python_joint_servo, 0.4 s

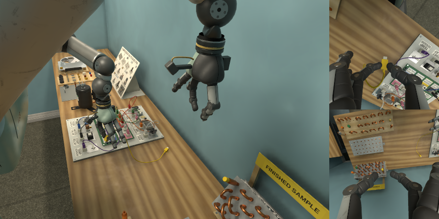R joints 141 20 -126 94 -72 46 65, 538 -145 522, 0 0 -100, 0 100 0, 27, tips 0 -23 145, 23 103 129, 0 21 147, -23 103 129. L joints 68 63 -87 131 -80 -15 97, 346 246 188, -3 -9 -100, -52 85 -6, 8, tips 0 14 143, 23 -77 145, 0 -12 144, -23 -85 142. Torso joints 926. Base. Camera 268 -537 807, 35 78 -53, 92 -38 5
right.servo_j([2.456, 0.348, -2.208, 1.637, -1.265, 0.796, 1.141])
right.gripper.move(0.027)
right.move_thumb(0.000, -0.023, 0.145)
right.move_index(0.023, 0.103, 0.129)
right.move_middle(0.000, 0.021, 0.147)
right.move_ring(-0.023, 0.103, 0.129)
left.servo_j([1.180, 1.100, -1.510, 2.295, -1.392, -0.260, 1.698])
left.gripper.move(0.008)
left.move_thumb(0.000, 0.014, 0.143)
left.move_index(0.023, -0.077, 0.145)
left.move_middle(0.000, -0.012, 0.144)
left.move_ring(-0.023, -0.085, 0.142)
torso.move(0.926)
base.move(0.000, 0.000, 0.000)

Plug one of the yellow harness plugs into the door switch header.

right.servo_j([2.457, 0.347, -2.208, 1.636, -1.266, 0.797, 1.140])
right.move_thumb(0.000, -0.023, 0.144)
right.move_index(0.023, 0.102, 0.129)
right.move_ring(-0.023, 0.102, 0.129)
left.servo_j([1.057, 1.461, -1.566, 2.404, -1.057, -0.630, 1.086])
left.gripper.move(0.000)
left.move_thumb(0.000, -0.013, 0.128)
left.move_index(0.023, -0.072, 0.147)
left.move_middle(0.000, 0.028, 0.116)
left.move_ring(-0.023, -0.081, 0.144)
